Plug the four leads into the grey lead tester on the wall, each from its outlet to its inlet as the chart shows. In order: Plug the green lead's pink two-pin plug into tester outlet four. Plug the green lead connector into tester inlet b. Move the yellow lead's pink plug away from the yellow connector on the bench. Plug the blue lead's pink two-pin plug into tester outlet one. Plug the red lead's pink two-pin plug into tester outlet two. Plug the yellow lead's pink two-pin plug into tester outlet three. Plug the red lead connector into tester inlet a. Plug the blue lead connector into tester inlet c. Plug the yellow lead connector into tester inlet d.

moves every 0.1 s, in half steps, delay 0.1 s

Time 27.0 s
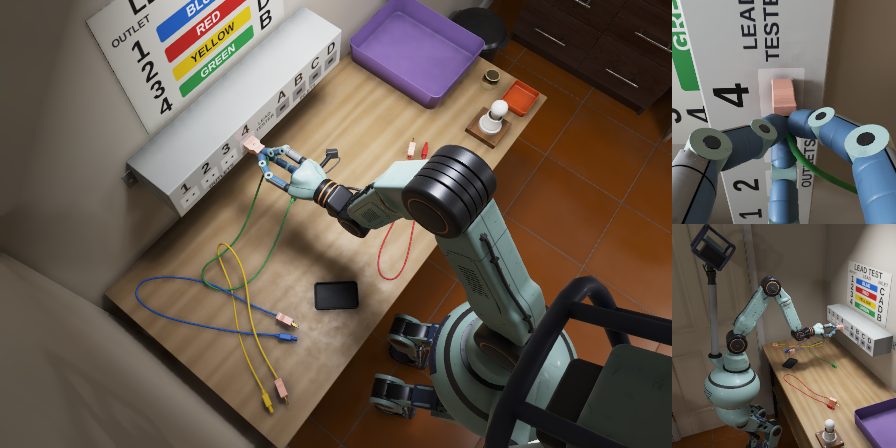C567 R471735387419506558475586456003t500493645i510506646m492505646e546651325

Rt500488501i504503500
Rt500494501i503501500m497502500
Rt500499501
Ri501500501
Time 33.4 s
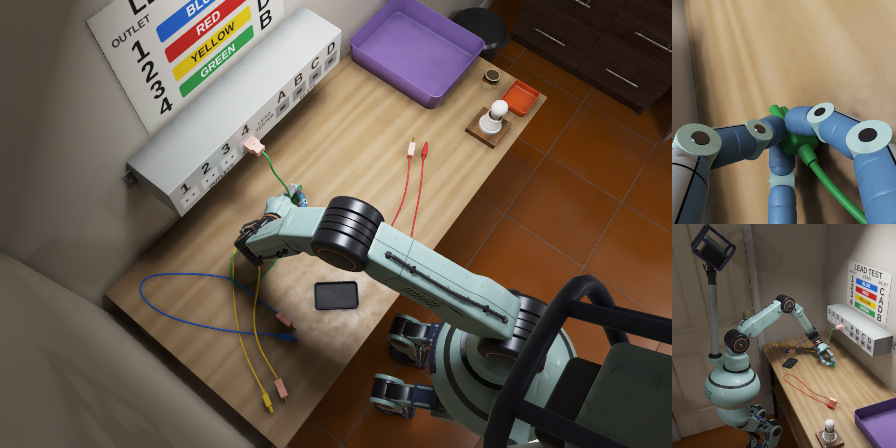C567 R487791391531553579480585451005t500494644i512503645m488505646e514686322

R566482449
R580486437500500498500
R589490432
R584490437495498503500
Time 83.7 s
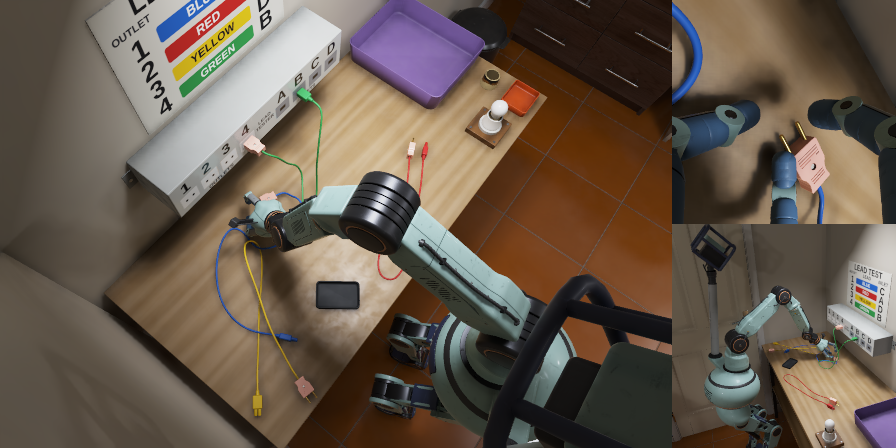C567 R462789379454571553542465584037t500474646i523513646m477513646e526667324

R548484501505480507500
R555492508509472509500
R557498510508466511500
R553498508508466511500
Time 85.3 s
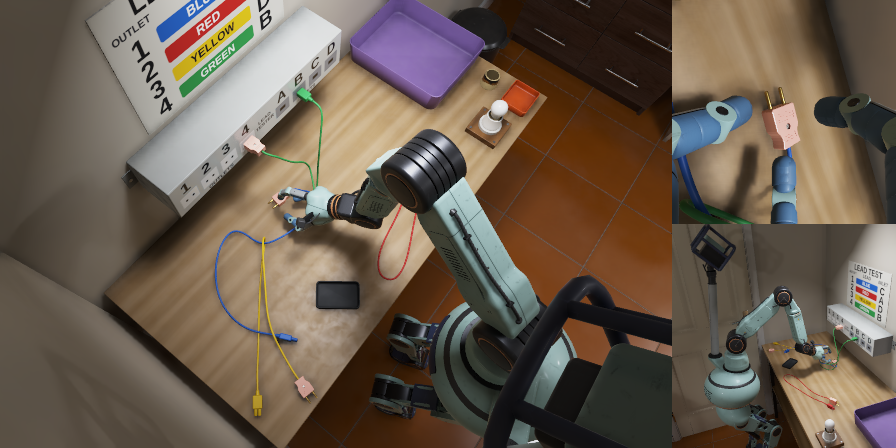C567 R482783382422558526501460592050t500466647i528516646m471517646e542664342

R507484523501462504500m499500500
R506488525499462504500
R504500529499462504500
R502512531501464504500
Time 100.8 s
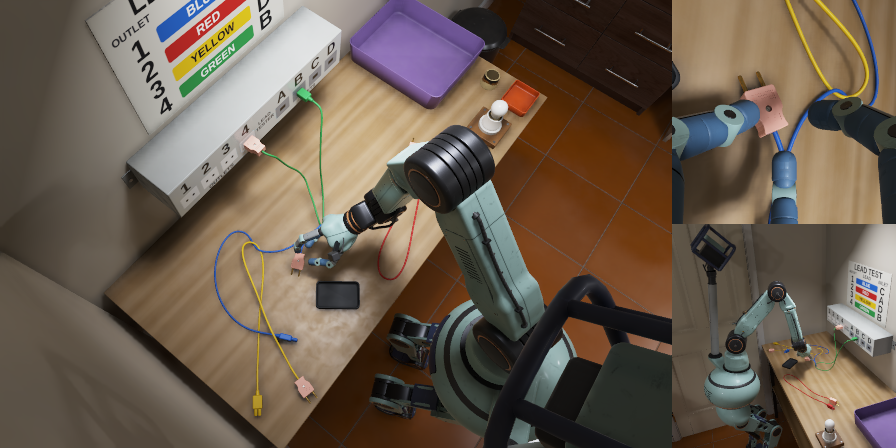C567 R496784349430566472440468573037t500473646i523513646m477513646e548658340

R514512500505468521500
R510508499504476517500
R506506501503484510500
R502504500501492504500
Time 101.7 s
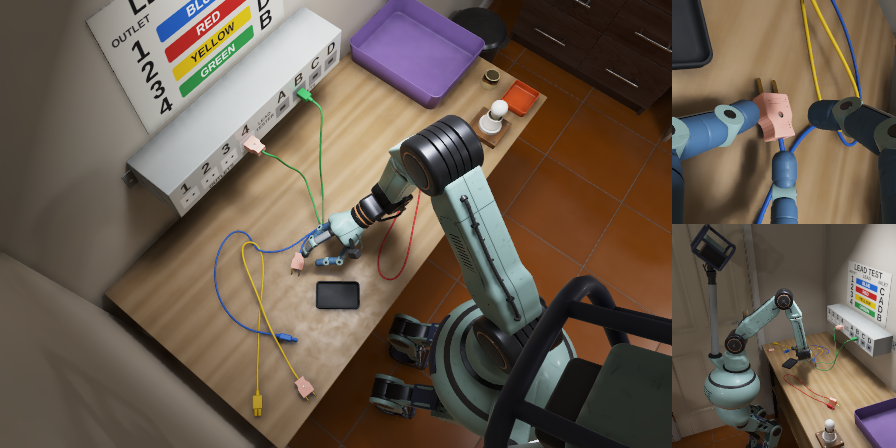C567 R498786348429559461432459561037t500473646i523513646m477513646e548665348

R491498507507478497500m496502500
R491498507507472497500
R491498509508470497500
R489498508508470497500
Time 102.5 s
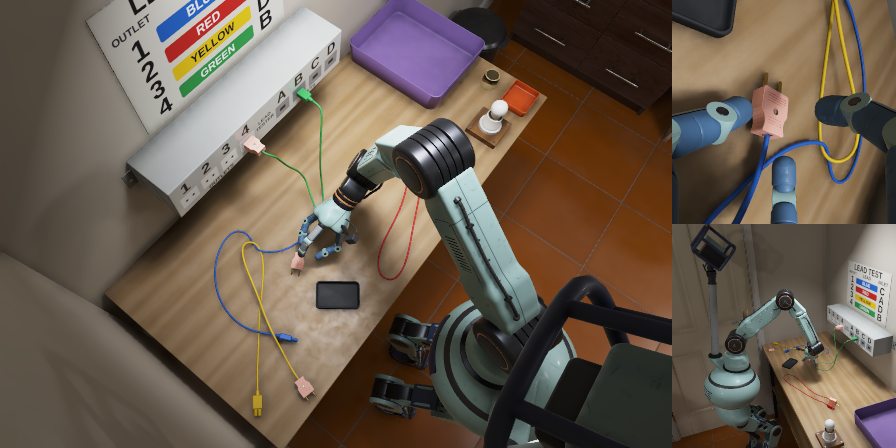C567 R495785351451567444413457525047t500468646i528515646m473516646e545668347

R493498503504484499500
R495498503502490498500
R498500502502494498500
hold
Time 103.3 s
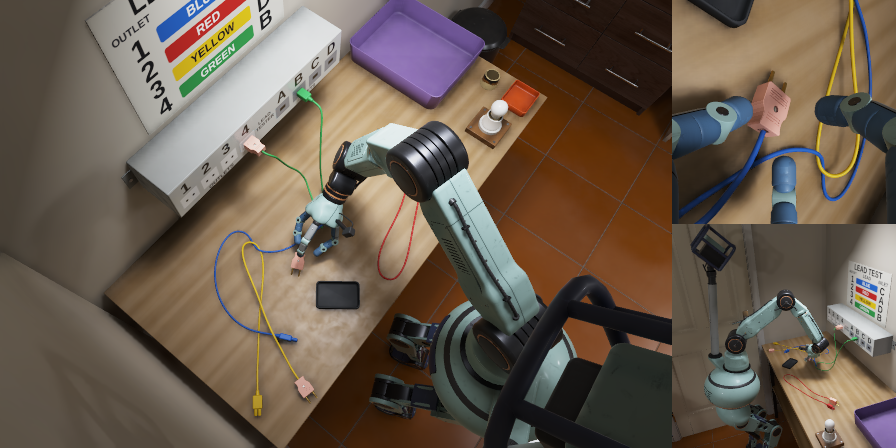C567 R493785352460570440410458512046t500469646i527515646m473515646e543669347

R485520492499484496500t500503499i496498499m504498499
R483524490501486496500t500499501i502501501m498501501
R488524488500492498500m495503502
R492520489
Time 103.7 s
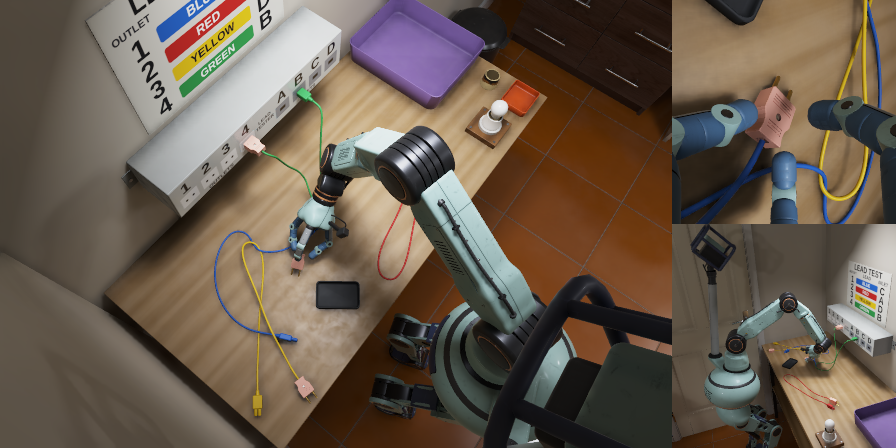C567 R491790350467570437408460503042t500470647i525514646m475514646e539674348

R495514489t500499500
R497508493t500507500i495497500m505497500
R498504498t500513500i489494500m511494500
R500504500m511494500
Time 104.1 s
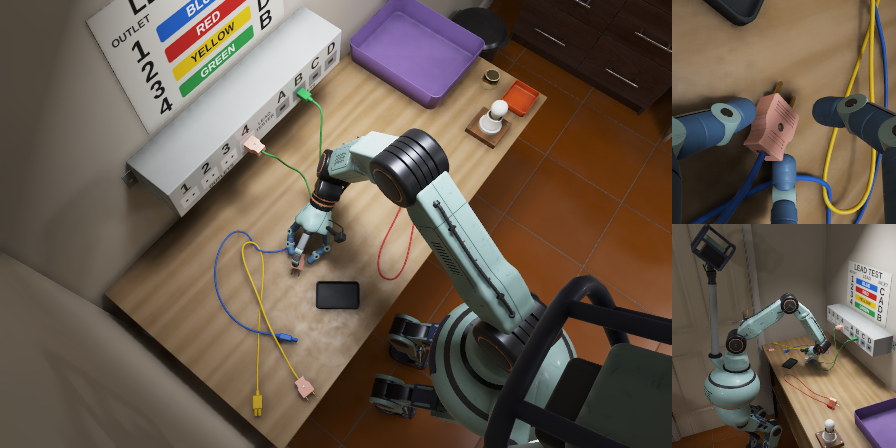C567 R490792348467570437408460503035t500476647i523513647m478513647e537675348

Rt500511500i489494500m511494500
R500502500t500504497i495497497m506496496
R500502500t500509494i491495493m512491491
R500504500t500513491i487493490m517487487
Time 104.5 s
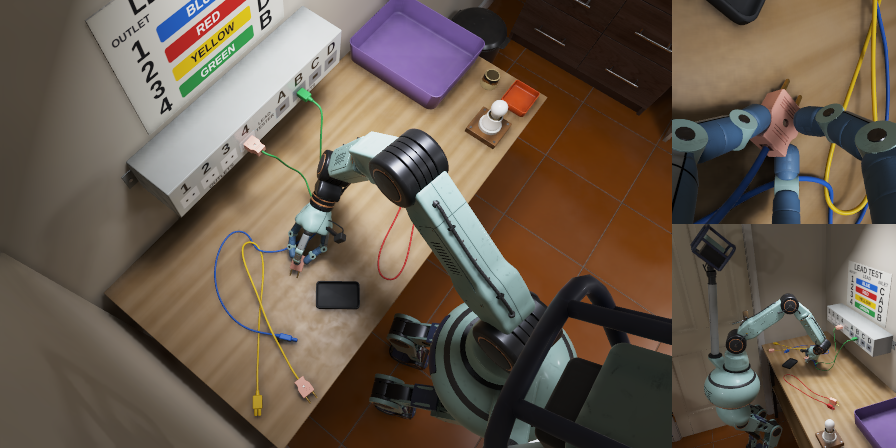C567 R490793348467570437408460503017t500481646i510506643m485512645e537676348

Rm514487491
Rt500515493i492496496m512485492
Ri497498499m510484493
Rt500514494m511483492
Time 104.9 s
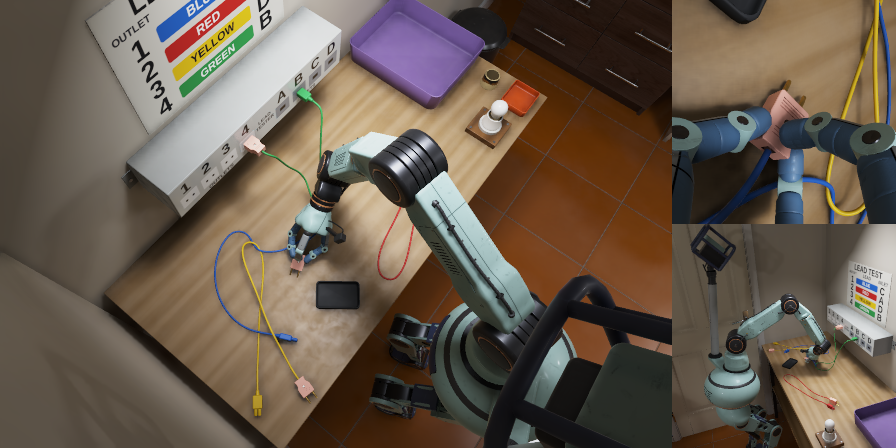C567 R490793348467570437408460503012t500482645i504503639m486513645e537676348

hold
Rm512482491
R500498498
R500492498m511481491
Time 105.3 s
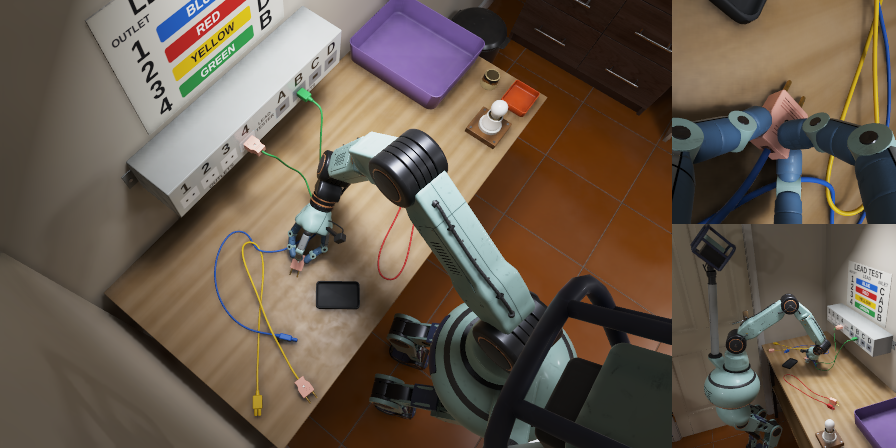C567 R490793348467570437408460503011t500482646i504502639m486512645e537676348

R502486498
R509480495
R516478486m511481491
R537476469500502498500
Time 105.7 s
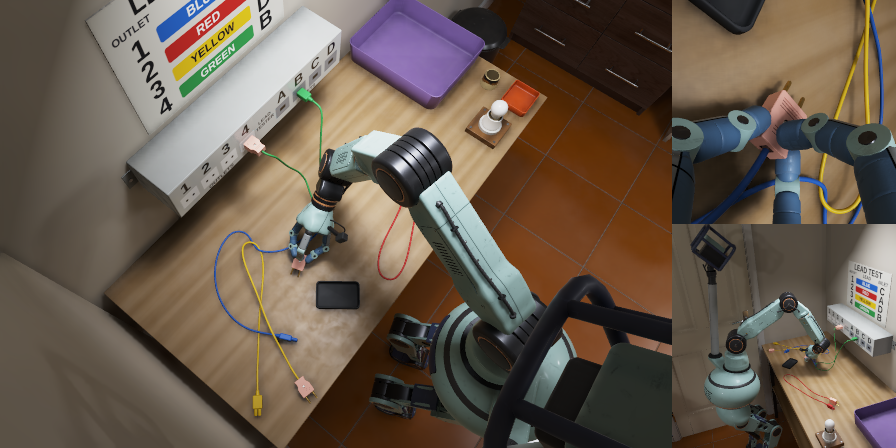C567 R493789346467570437408460503011t500481646i503502639m485511645e539672346

R551472457501506496500
R536466463503518492500
R508458473506532487500
R485448480507544483500
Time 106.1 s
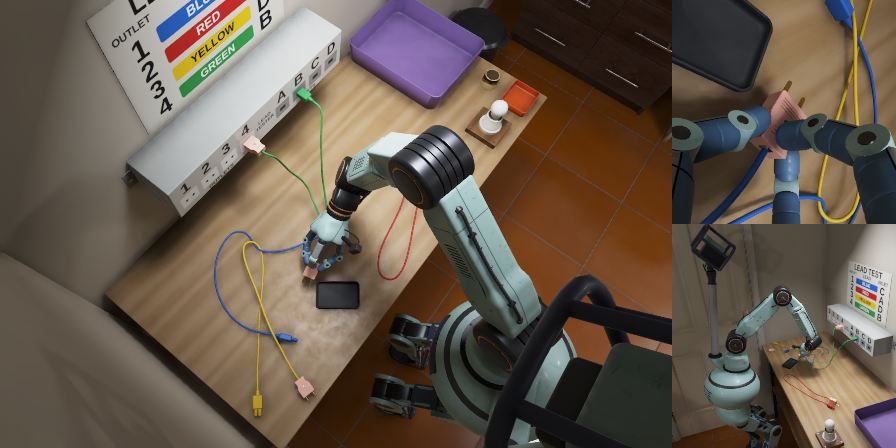C567 R498780339462575446408467519011t500481646i503501638m485511646e545659338

R470440484507552483500
R461436488504554484500
R456432494504556486500
R452432497506556489500i499499499m511481491
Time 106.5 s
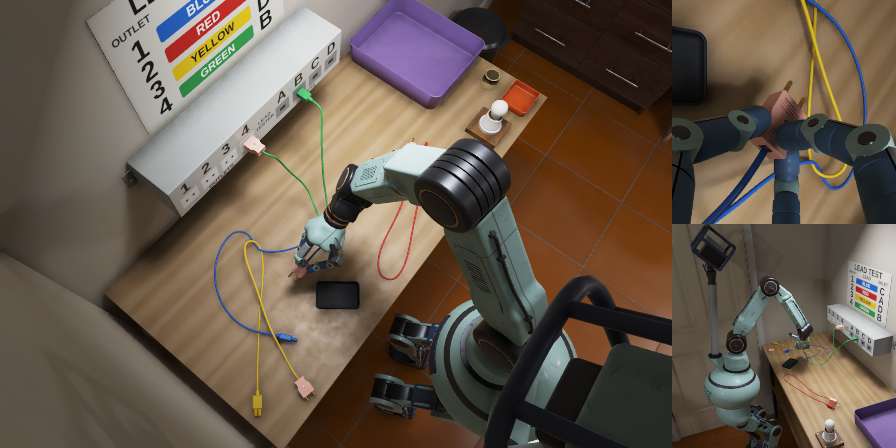C567 R489766337452582468420475554011t500481646i503501638m485511646e552646322

R448432499507556493500
R445434500507558497500
R445436502506558501500
R447442503505556507500
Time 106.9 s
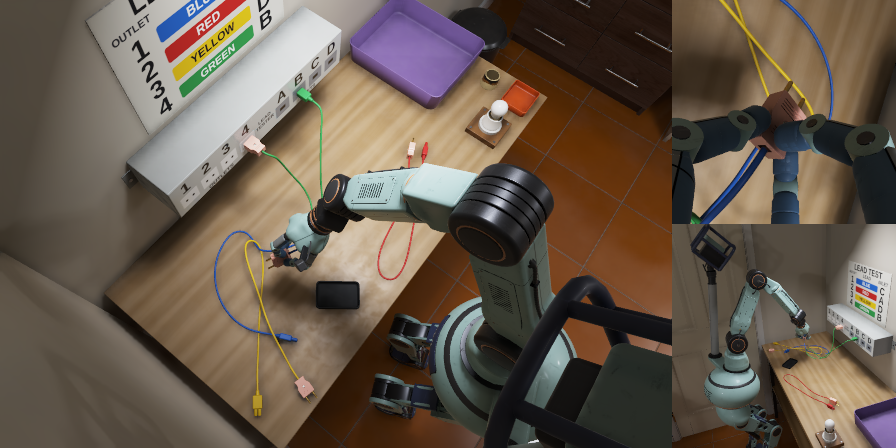C567 R479754338446584491445473579011t500481646i502501638m484511646e560638308

R449446503505556511500
R453452501504554513500
R459456502504550515500
R461462504505546519500
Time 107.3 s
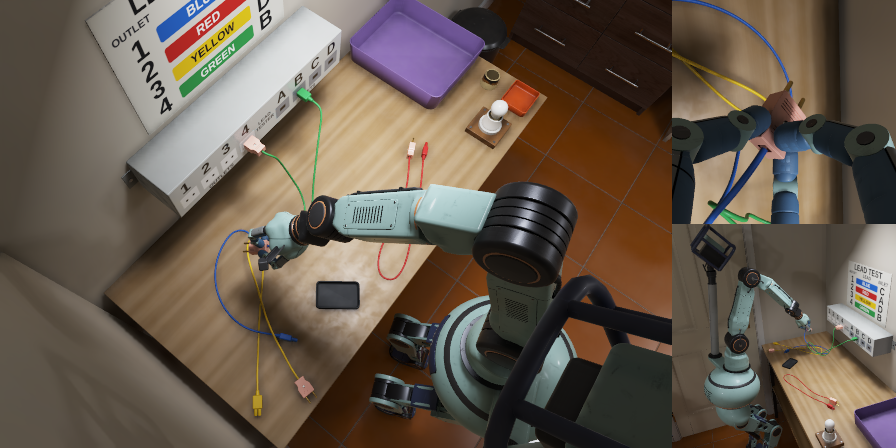C567 R468744339440578516482467593011t500481646i502501638m484511646e564635302

R457462506505546523500
R458466508505546525500
R460468508504546529500
R462474511506542531500
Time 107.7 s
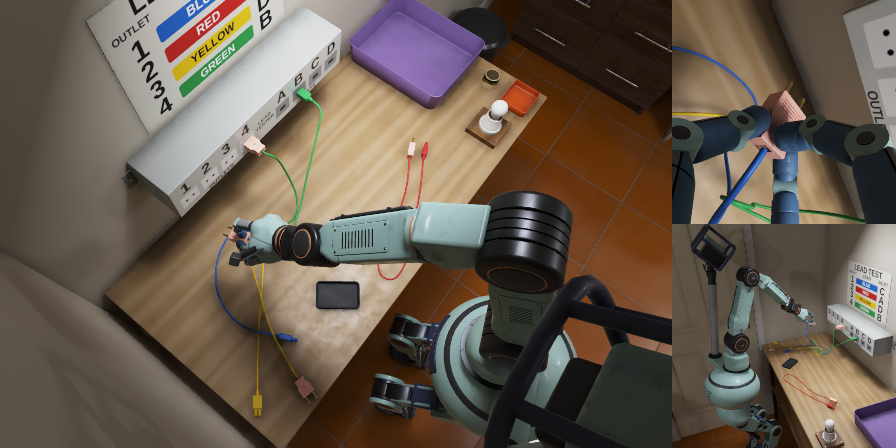C567 R459736342437566540521464591011t500481646i502501638m484511646e561636299

R462480513507538533500
R461488519506528529500
R460494527503516519500
R464498527503506508500
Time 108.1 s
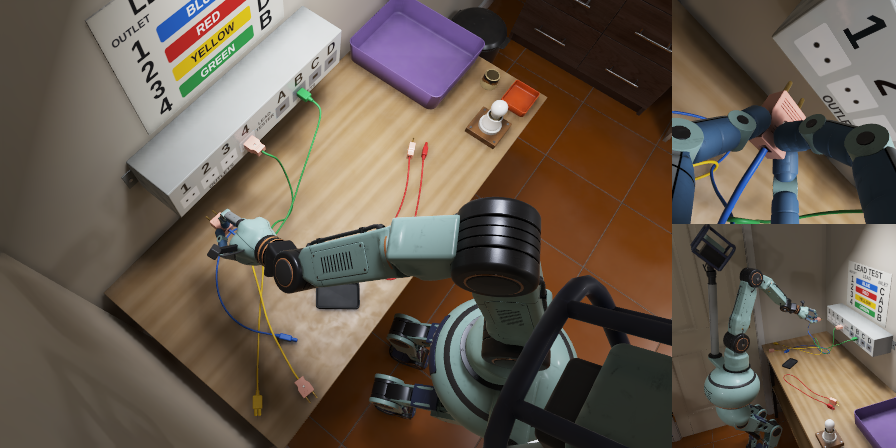C567 R450732347435551556547468582011t500481646i502501638m484511646e553639300

R471500522
R482500514
hold
hold
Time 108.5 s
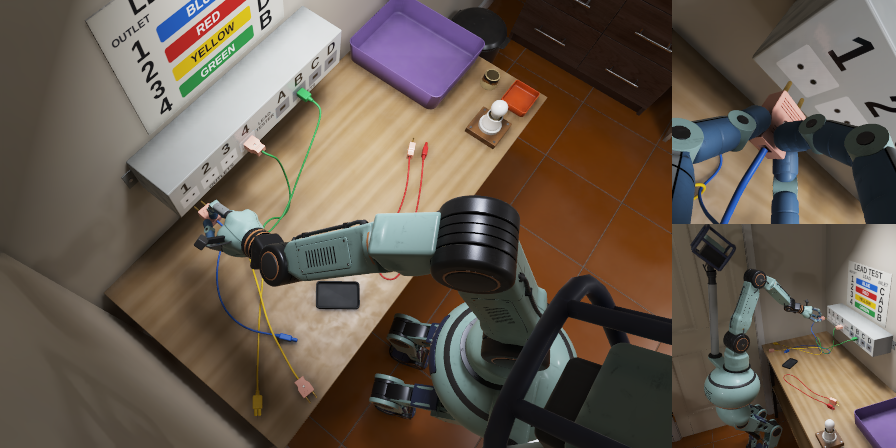C567 R446732349435550557547468582011t500481646i502501638m484511646e550641301

hold
R498498502502500500500
R495498505504498499500
R493500507505498497500
R493500507505498495500
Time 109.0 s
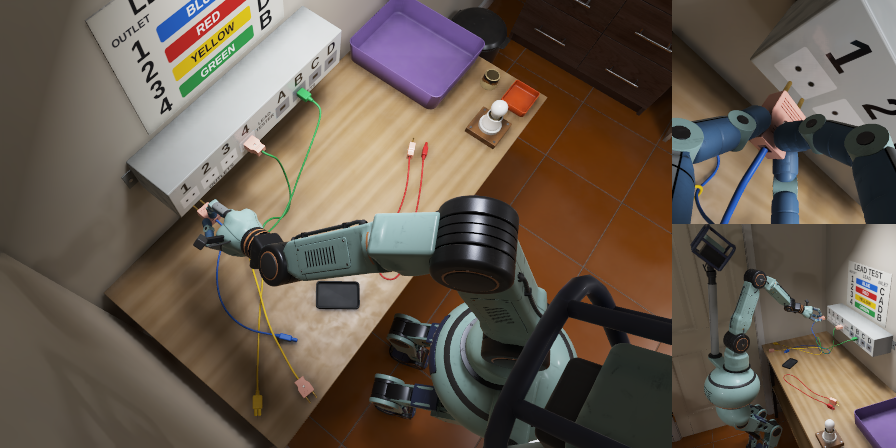C567 R445732350435550557546465582011t500481646i502501638m484511646e549641301

R493498507505496495500
R493498507505496495500
R493498507505496497500
R493498507
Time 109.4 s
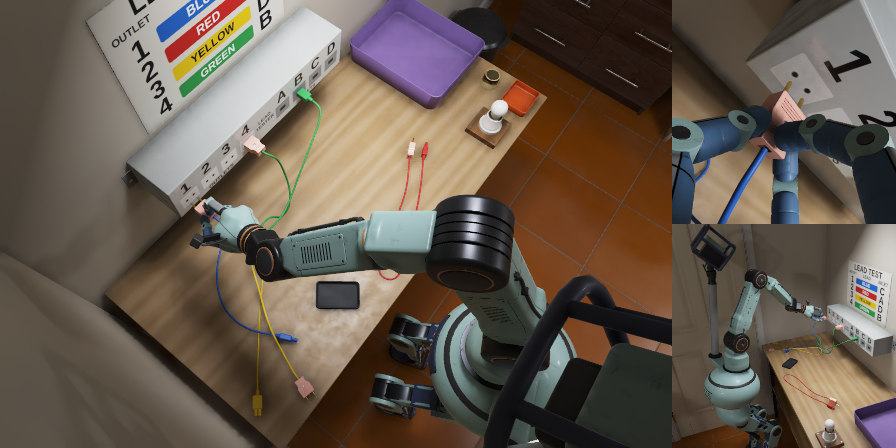C567 R444732352435550557542461582011t500481646i502501638m484511646e548642302

R493498507502498498500
R493500507
R491500507
R491500507
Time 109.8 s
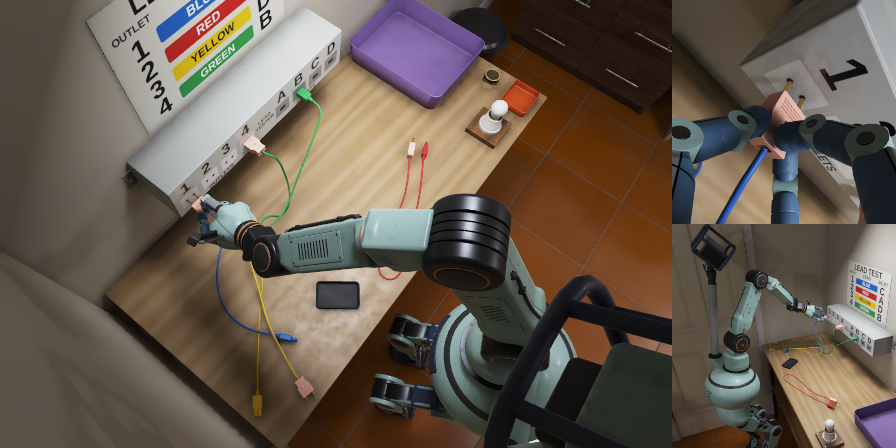C567 R442732354435550557541460582011t500481646i502501638m484511646e547643302

R491500505
R491500505
R491500509
R488500510
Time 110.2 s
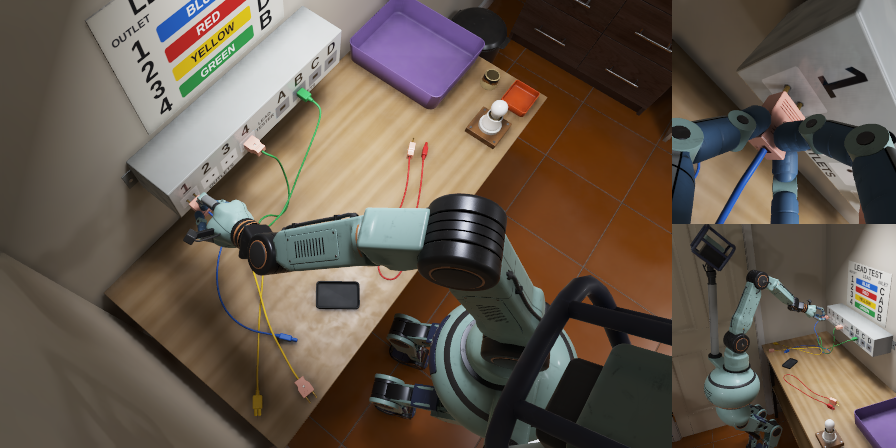C567 R441732354435550557541460582011t500481646i502501638m483510646e546643303

R486500512
R486502512
R488500510
R500500500
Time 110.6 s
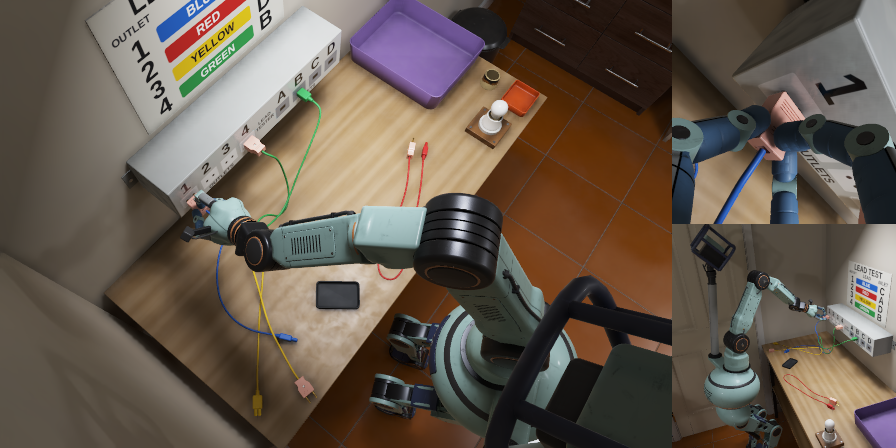C567 R440732355435551557541460582011t500481646i502501638m483510646e545644303

hold
Rt501516493m511482491
hold
hold
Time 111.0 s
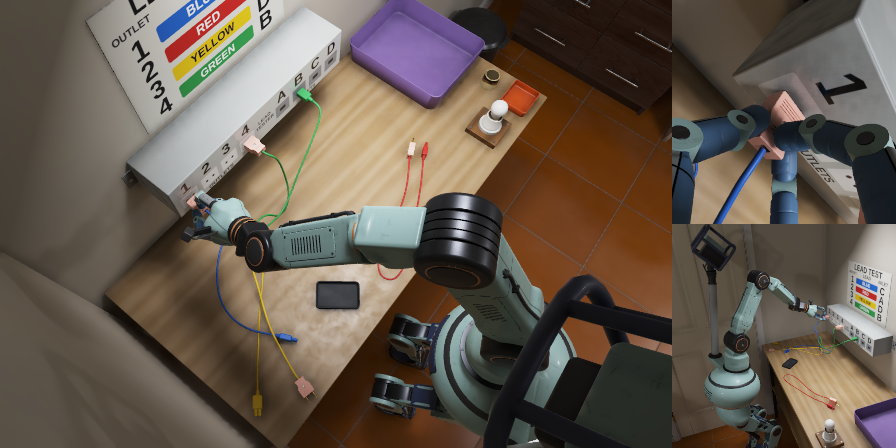C567 R440732355435550557541460582011t500481646i502501638m483510646e545644303

hold
Rt501514493m512487492
Rt500507497m505493497
Rt500499500m499500500
Rt500497500i502501500m498501500
R499500504t500496500i504502501m497501500
R500500502
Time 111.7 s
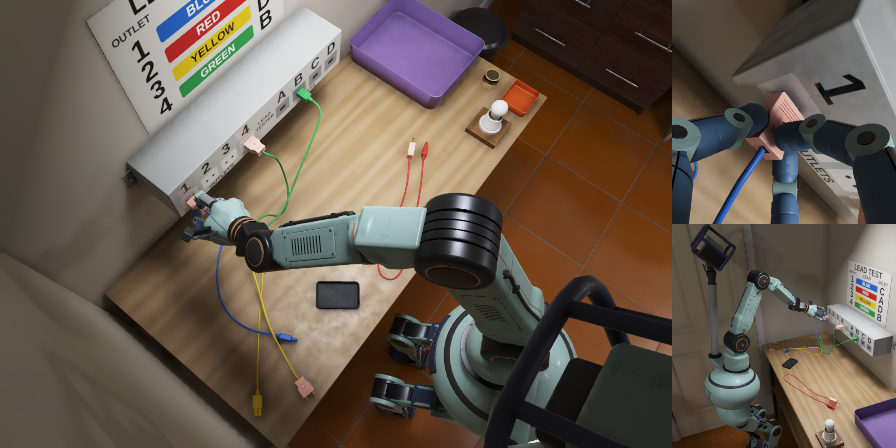C567 R440732355435550557541460582016t500478647i503501638m481511646e545644303

hold
hold
Ri507505504
R507504497507500507500i511507506
R515510494518496517500i512507506
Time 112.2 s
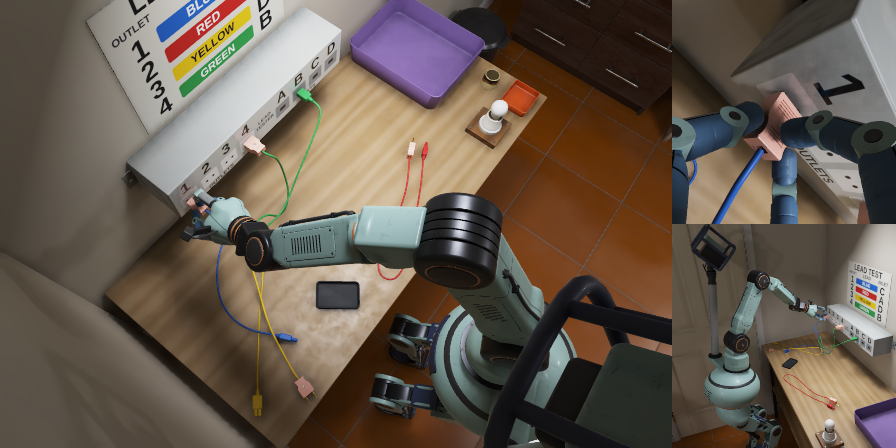C567 R440732355435549558542460581022t500476647i508504640m480512646e545644303

R520512489527492524500i508505504
R523514483532488531500i503502503m501499500
R519514482532490533500i499500502m508495500
R514514486528494530500i498499501m503498500
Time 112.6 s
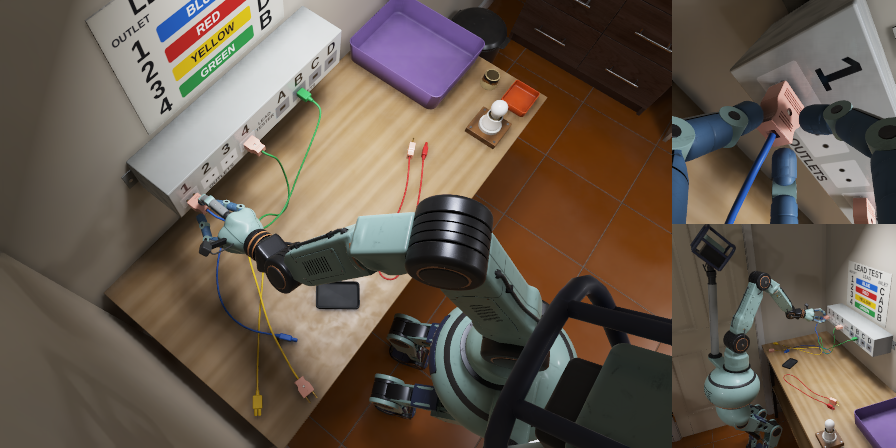C567 R444734352423520560546452575028t500476647i518510646m481511646e539648304

R507508493519498523500i496498500m504498500
Ri496497500m504498500
R502500500i496497500
Ri496498500m504498500
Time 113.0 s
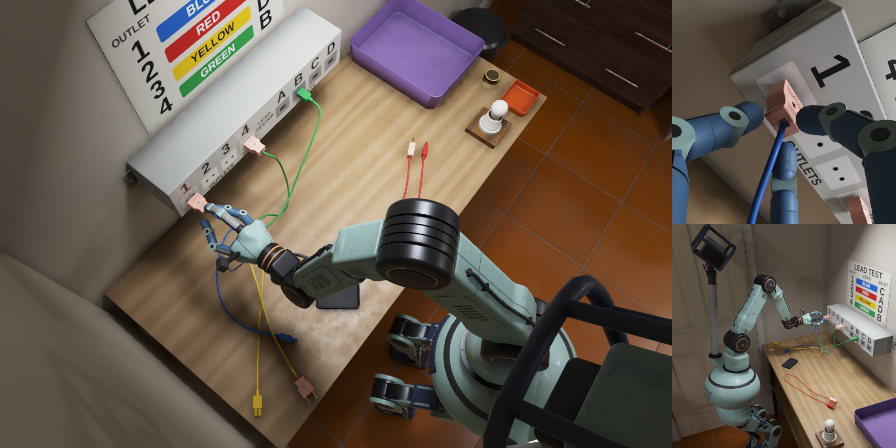C567 R445734351421507560550451571021t500476647i514508647m487508647e534652305

Ri495498500m504497500
Ri495498500m504497500
Ri496497500m504497500
Ri495497500m505498500
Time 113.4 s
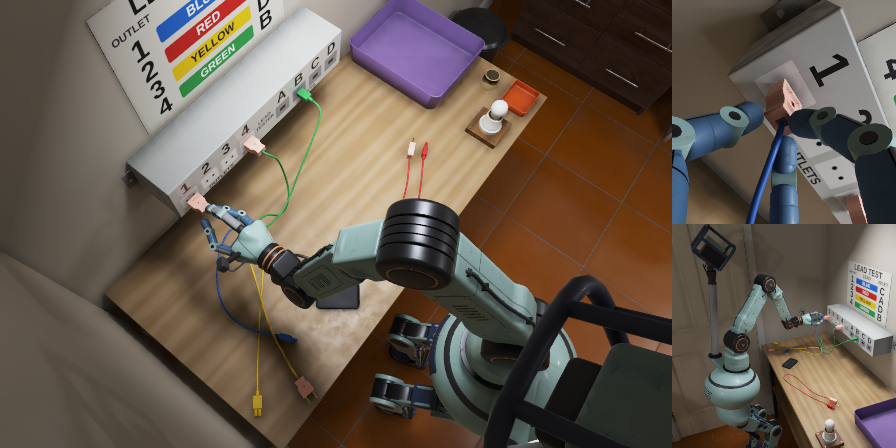C567 R445735351421507561550451571014t500476647i509505647m490505647e534652305

Ri495497500m505498500
Ri495497500m505497500
R498500500i494497499m506497499
Ri494497499m507497499
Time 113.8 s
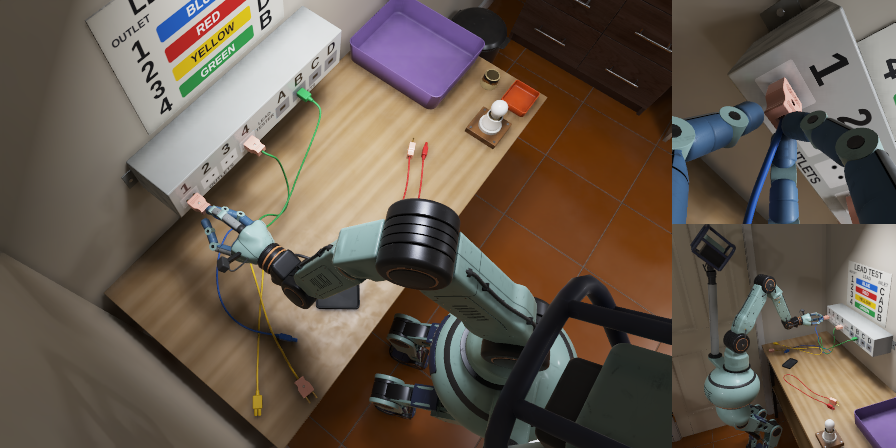C567 R446735351421507561550451571010t500476647i506503648m493503648e534652305

Rt500502499i495498497m505498497
Rt500506498i490496494m510496494
Rt500505500i496499498m505500498
Ri497500499m504501499
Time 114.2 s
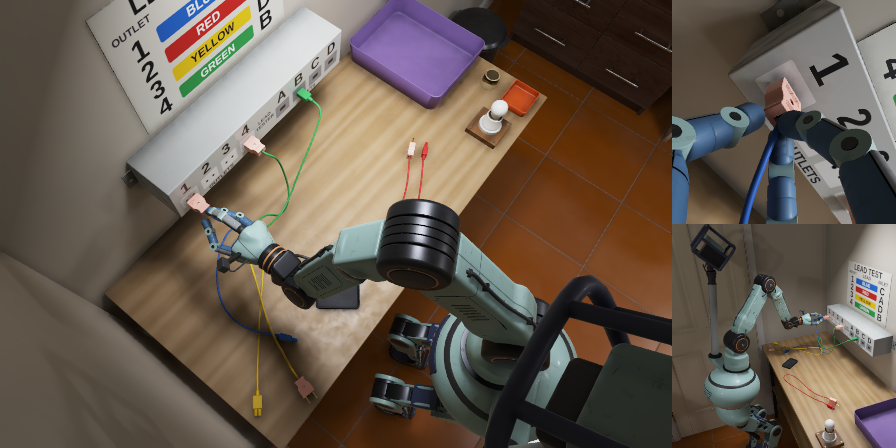C567 R446734351421507561550451571005t500481645i506501648m493501648e534652305

Rt500502501
Rt500504501
Rt500505500
Rt500505500
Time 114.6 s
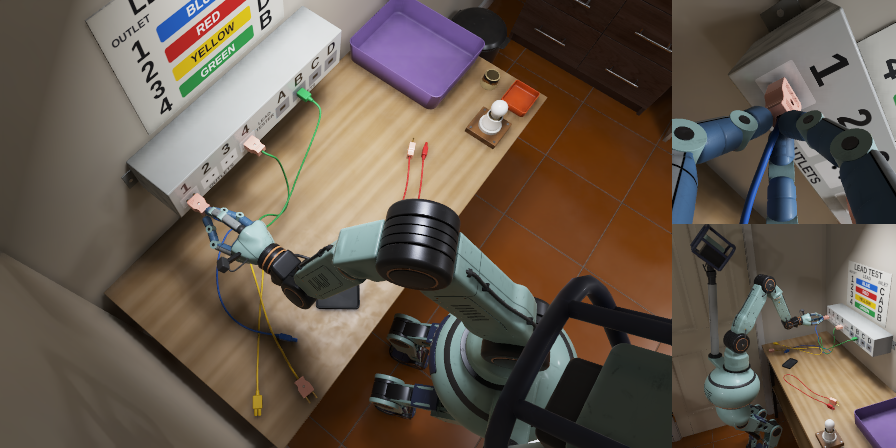C567 R446735351421507561550451571003t500485647i506501648m493502648e534652305

Rt500506500
Rt500505500
Rt500506500
Rt500504498i492496496m508496496
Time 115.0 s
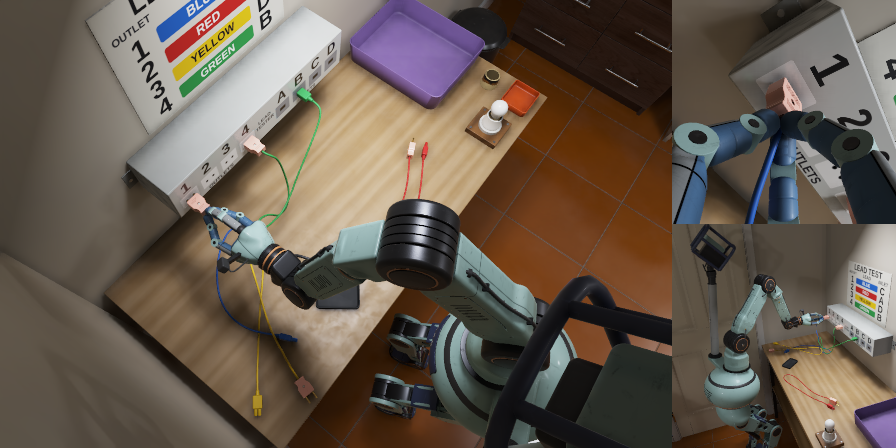C567 R446735351421507561550451571002t500489647i506503649m493504649e534652305

Rt500508496i486492492m514492492
Rt500512493i481489488m519489488
hold
Ri481489488
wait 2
R497500504
R493500505
R489500508
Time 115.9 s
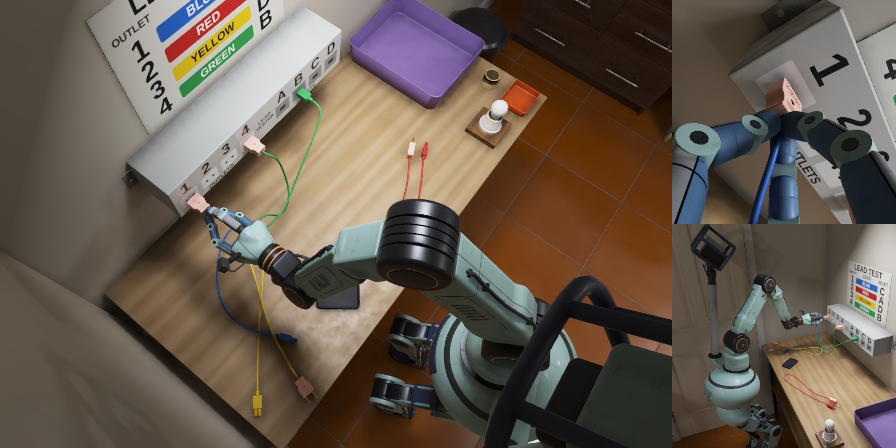C567 R445734351421507561550451571000t500489647i506503648m495503648e534652305

R486500510
R484500512
R482502516
R479502517
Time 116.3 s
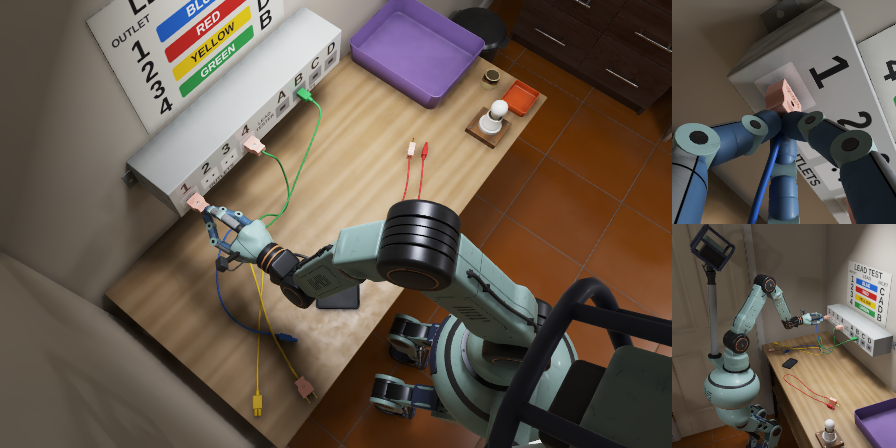C567 R445734351421507561550451571000t500489647i506503648m495503648e534653305

R475502519
R473502520
R475502519
R471502522
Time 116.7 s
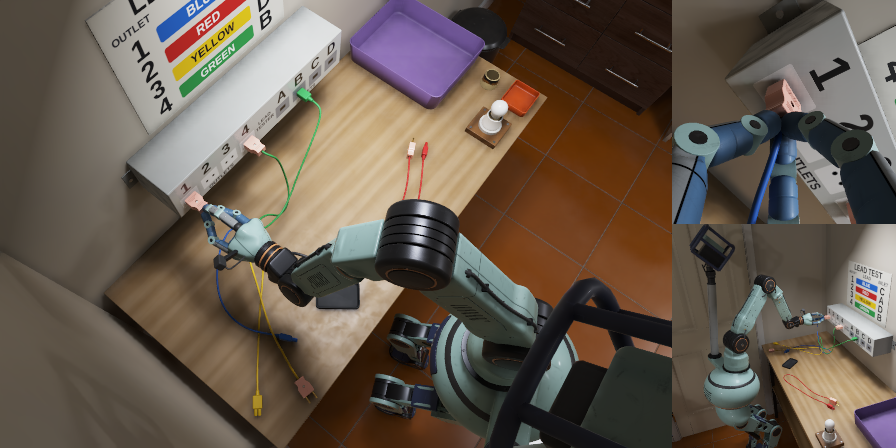C567 R444734352421507561550451571000t500489646i505503648m495502648e533653306

R468502526
R464502527
R491506505
R493504505
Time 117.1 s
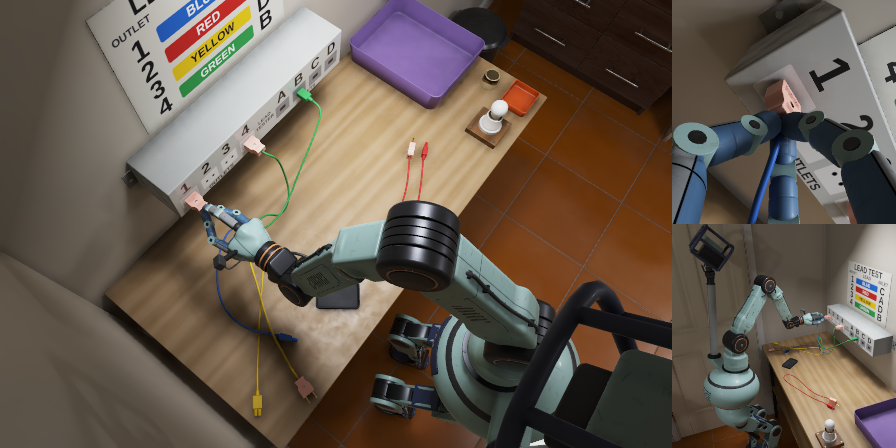C567 R444735352421507561550451571000t500489646i506503648m495502648e533653305

hold
hold
hold
hold
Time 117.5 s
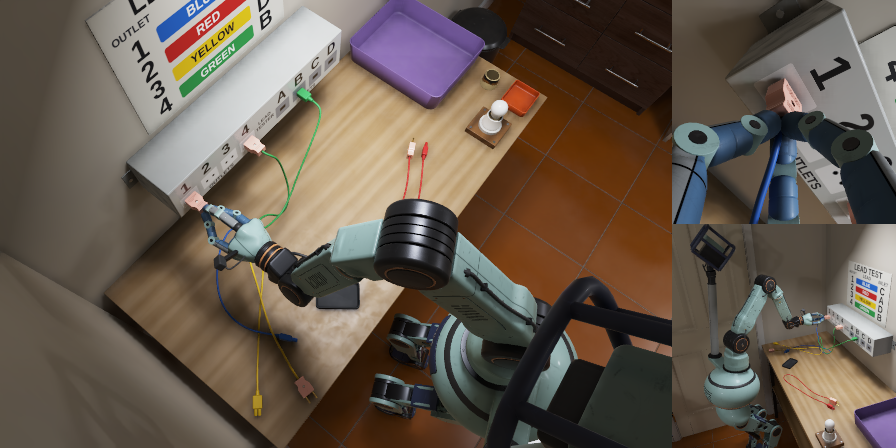C567 R444735352421507561550451571000t500489646i506503648m495502648e533653305

R498502502
hold
hold
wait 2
R498502500
